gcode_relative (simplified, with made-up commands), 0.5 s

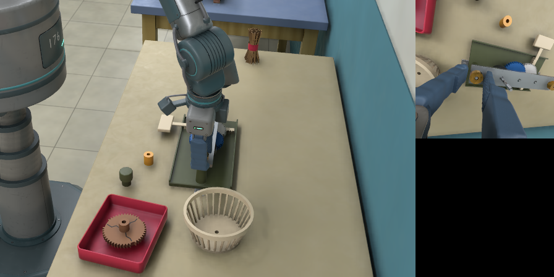R 577 -299 82, 1 19 -98, 4 98 19, 35. Camera 656 -1173 771, -7 80 -60, 99 12 5

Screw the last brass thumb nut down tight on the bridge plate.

G91 G1 X-14.2 Y-9.6 Z-0.2 A0.0 B0.0 C63.9 S34.7
